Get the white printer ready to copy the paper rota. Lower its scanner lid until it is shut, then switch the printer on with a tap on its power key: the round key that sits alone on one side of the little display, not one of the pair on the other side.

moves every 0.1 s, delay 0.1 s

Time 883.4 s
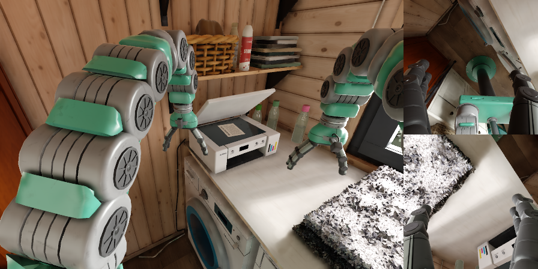C528 R589588360500600500403500524126t500425646i512574647m488574647e573511300 L485588385500600500597500476126t500575645i512426647m488426647e473512324

hold
R498497505502499500500
R495493512504498500500
R490488523508497501500
R486483534512495502500
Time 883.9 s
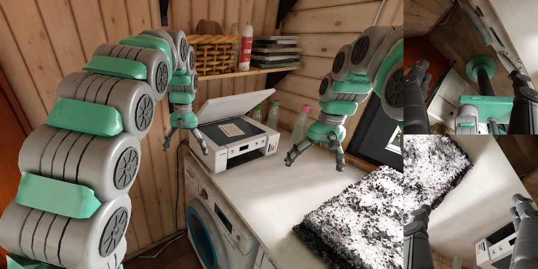C528 R588586363500600504402499522126t500425646i512574647m488574647e572511300 L485588385500600500597500476126t500575645i512426647m488426647e473512324

R483480541515494502500
R482479544516494502500
R481479545517494502500
R481479546517494502500
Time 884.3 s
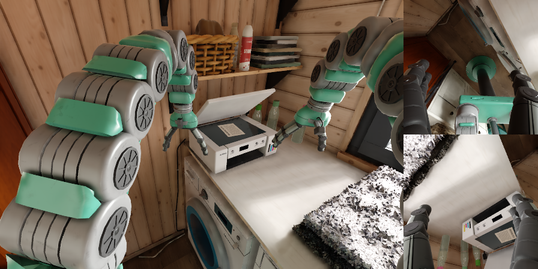C528 R580577380496597523401493513126t500425646i512574647m488574647e572511302 L485588385500600500597500476126t500575645i512426647m488426647e473512324

R481480546517494502500
R481481545517494502500
R481481546517494501500
R480481546517493502500
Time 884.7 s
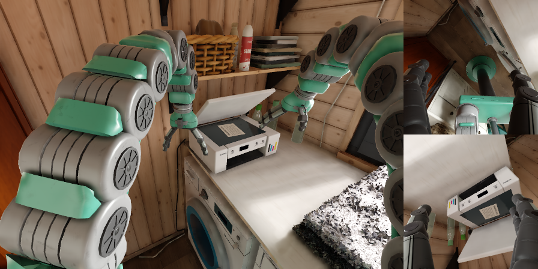C528 R571568402490588546401488501126t500425646i512574647m488574647e571513308 L485588385500600500597500476126t500575645i512426647m488426647e473512324

R480482547518493502500
R481484547517494502500
R480485547517494502500
R480486547517494502500
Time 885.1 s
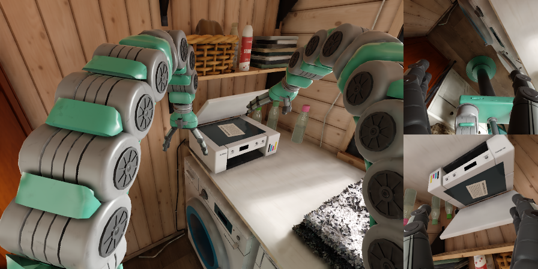C528 R564562420484578561401487490126t500425646i512574647m488574647e571516313 L485588385500600500597500476126t500575645i512426647m488426647e473512324

R479486548518494502500
R479487548518494502500
R479488547518494502500
R478490548518494502500
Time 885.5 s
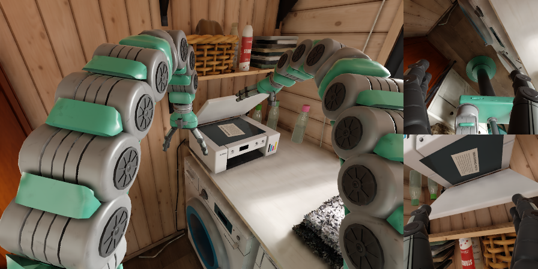C528 R555555439475561575403488478126t500425646i512574647m488574647e570522323 L485588385500600500597500476126t500575645i512426647m488426647e473512324

R478493548517494502500
R478493548517494502500
R480497541514495502500
R485500530509497501500
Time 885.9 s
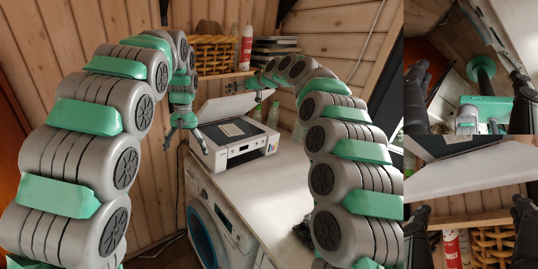C528 R546552459467543584406491467126t500425646i512574647m488574647e567534337 L485588385500600500597500476126t500575645i512426647m488426647e473512324

R491501517505499501500
R495500507
R499498501502500500500
hold
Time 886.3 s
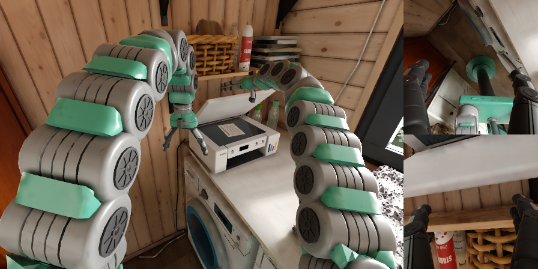C528 R543552465465538586407492465126t500425646i512574647m488574647e565541344 L485588385500600500597500476126t500575645i512426647m488426647e473512324

hold
R500501501
R499506503499500500500
R497513505
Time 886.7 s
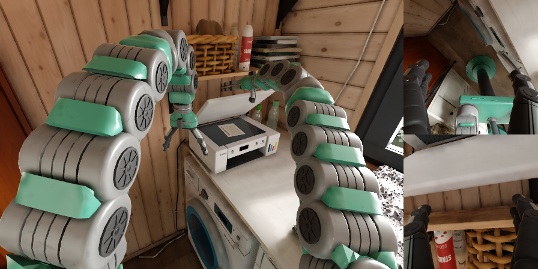C528 R543552465465537586407493465126t500425646i512574647m488574647e565541344 L485588385500600500597500476126t500575645i512426647m488426647e473512324

R497520505498500499500
R499525502497500499500
R504531494496500499500
R508535485496500498500
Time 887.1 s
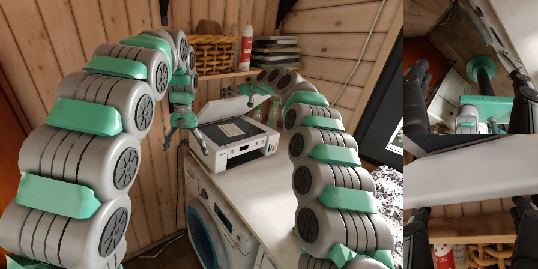C528 R542560467466540585406493466126t500425646i512574647m488574647e564543345 L485588385500600500597500476126t500575645i512426647m488426647e473512324

R511536479495500498500
R512539477495500498500
R512541477494500498500
R511540479495500498500
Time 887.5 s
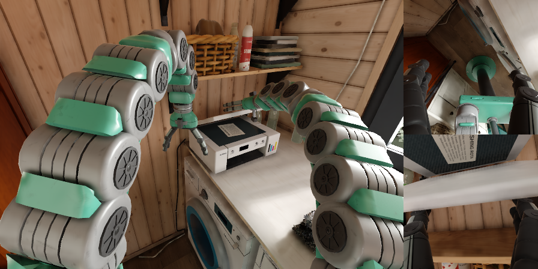C528 R547576458467546582406493466126t500425645i512574647m488574647e569540339 L485588385500600500597500476126t500575645i512426647m488426647e473512324

R510544483496500499500
R509544486
R506538489
R504533492
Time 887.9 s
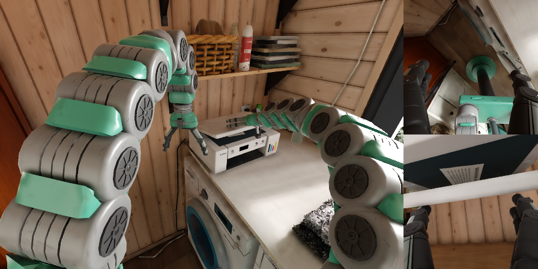C528 R550594451467550580406493466126t500425645i512574647m488574647e574543334 L485588385500600500597500476126t500575645i512426647m488426647e473512324

R503526496
R501521497
R501515498
R501513499
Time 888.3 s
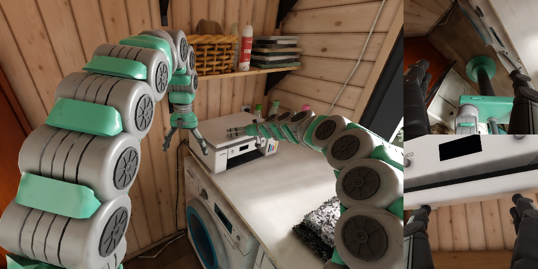C528 R551604449467550580406493466126t500425645i512574647m488574647e578549334 L485588385500600500597500476126t500575645i512426647m488426647e473512324

R501511500
R501511500
R500512500
R500511500
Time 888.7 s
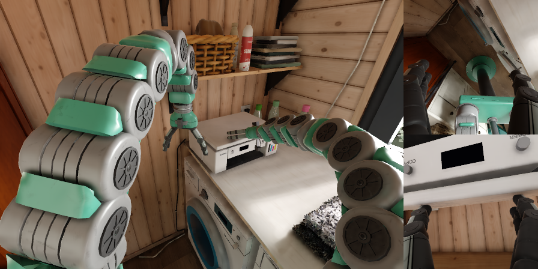C528 R552607449468549581406494466126t500426646i512575646m488574647e579551334 L485588385500600500597500476126t500575645i512426647m488426647e473512324

hold
R500507500
hold
Ri500499501
R500506500t500499500
R501501497i500498501
R504494492t500498499
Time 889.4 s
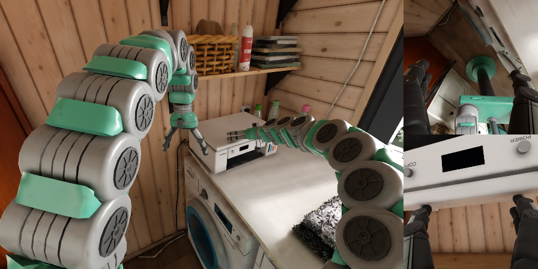C528 R552607449468549581406494466126t500426646i512575647m488574647e579551334 L485588385500600500597500476126t500575645i512426647m488426647e473512324

R510488481499501500500
R515487472500502499500
R517496465500503499500t500501500i500501499
R518507465500503498500
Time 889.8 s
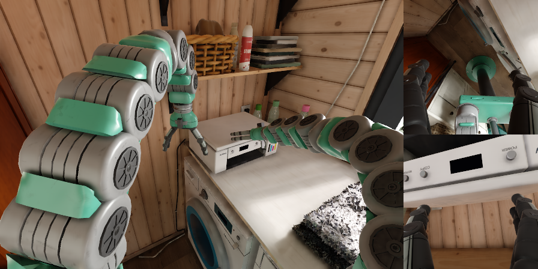C528 R556603440469550581405495468126t500424645i512573647m488574647e583546327 L485588385500600500597500476126t500575645i512426647m488426647e473512324

R515523469500502498500
R512530476500502498500
R506538485500502498500
R502540493500503497500
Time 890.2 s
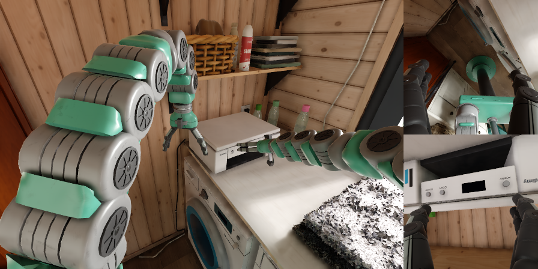C528 R562613429474550583404497471126t500425645i512574646m488574647e592548317 L485588385500600500597500476126t500575645i512426647m488426647e473512324

R499533499
R500523501500502499500
R499512501
hold
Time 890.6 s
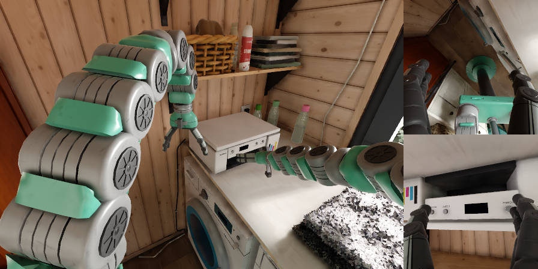C528 R562625428477550584403500474126t500425645i512574646m488574647e595557318 L485588385500600500597500476126t500575645i512426647m488426647e473512324

hold
hold
R498500505
R495500510
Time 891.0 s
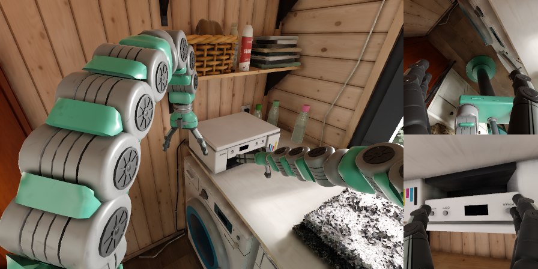C528 R562625428477550584403500474126t500425645i512574646m488574647e595558319 L485588385500600500597500476126t500575645i512426647m488426647e473512324

R493500513
R493499513
R494499511
R495499508
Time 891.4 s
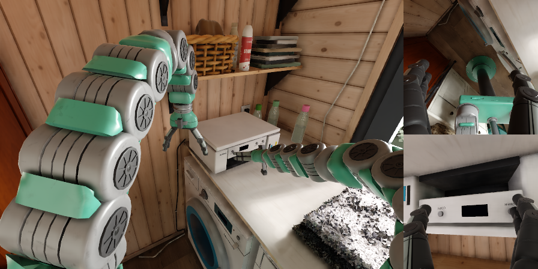C528 R559625434477550584403500474126t500425645i512574646m488574647e590558323 L485588385500600500597500476126t500575645i512426647m488426647e473512324

R496500505
hold
R503500495
R507499487
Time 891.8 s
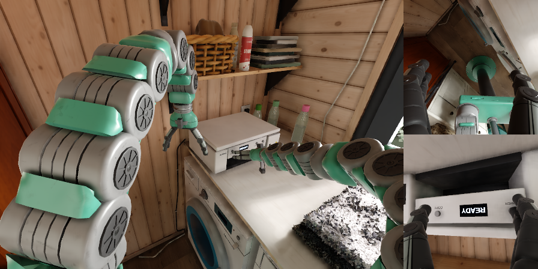C528 R558625435477550584403500474126t500425645i512574646m488573647e589558324 L485588385500600500597500476126t500575645i512426647m488426647e473512324

R513496476
R518491468
R521484465
R519483466
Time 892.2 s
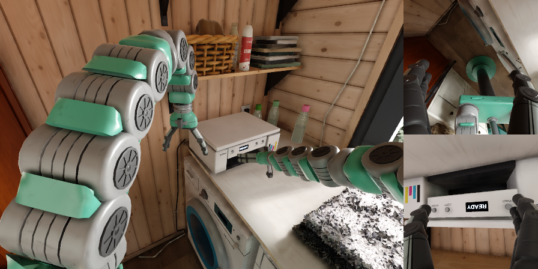C528 R565622422478549584403500474126t500425645i512574646m488574647e598554313 L485588385500600500597500476126t500575645i512426647m488426647e473512324

R516483475
R510488483
R505494492
hold
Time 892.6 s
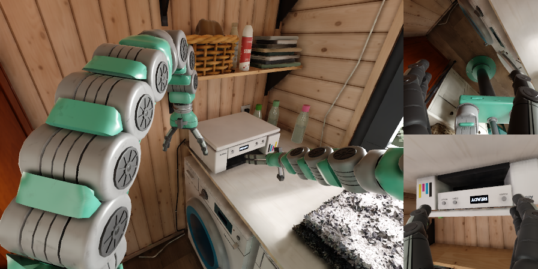C528 R569617415478550584403500474126t500425645i512574646m488574647e601550305 L485588385500600500597500476126t500575645i512426647m488426647e473512324

hold
hold
R500500500
hold
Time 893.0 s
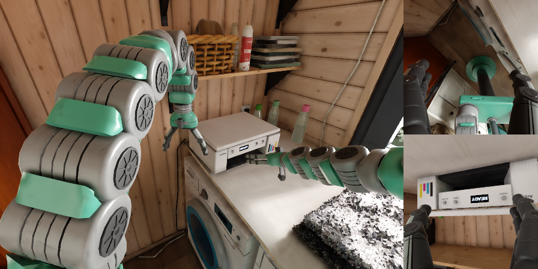C528 R569617415477550584403500474126t500425645i512574646m488574647e602549305 L485588385500600500597500476126t500575645i512426647m488426647e473512324

hold
hold
hold
hold
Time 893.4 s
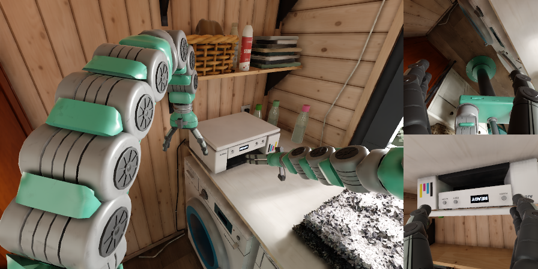C528 R569617415477550584403500474126t500425645i512574646m488574647e602549305 L485588385500600500597500476126t500575645i512426647m488426647e473512324

done
